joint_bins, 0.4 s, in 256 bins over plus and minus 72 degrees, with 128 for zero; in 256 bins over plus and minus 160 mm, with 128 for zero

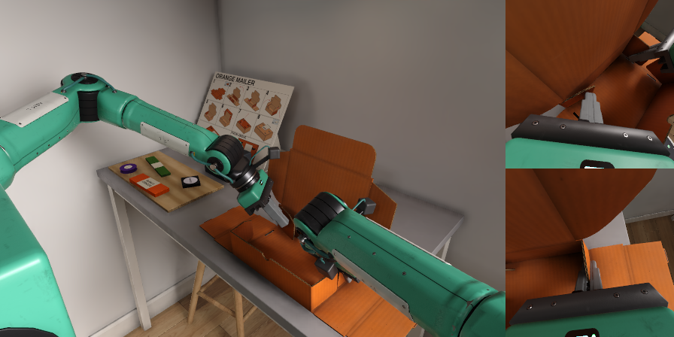R joints 85 38 -94 112 -125 77 79, 619 -135 21, 49 0 -87, -1 -100 -1, 2. L joints 100 37 -112 106 -98 34 17, 633 51 55, 36 -53 -77, -83 -55 0, 0. Torso joints 513. Base. Camera 122 -395 525, 62 65 -44, 72 -69 -2

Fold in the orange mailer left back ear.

128 128 128 128 128 128 128 0 133 133 131 134 140 132 115 1 128 128 128 128
